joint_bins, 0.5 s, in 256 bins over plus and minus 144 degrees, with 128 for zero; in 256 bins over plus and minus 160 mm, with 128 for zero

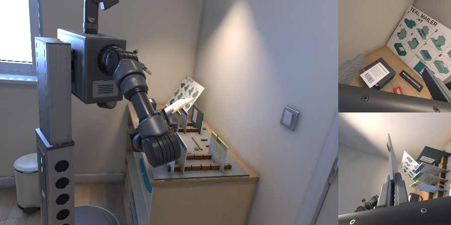R joints -7 60 -68 138 56 8 -102, 372 -244 242, 89 41 20, 36 -36 -86, 4. L joints 26 -3 19 131 -31 -95 21, 585 341 320, 85 20 -49, 24 -97 2, 110. Torso joints 803. Base. Camera -417 -1123 652, 62 71 -33, 77 -62 12

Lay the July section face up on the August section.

120 100 129 115 138 127 130 0 128 128 128 128 128 128 128 255 128 128 128 128
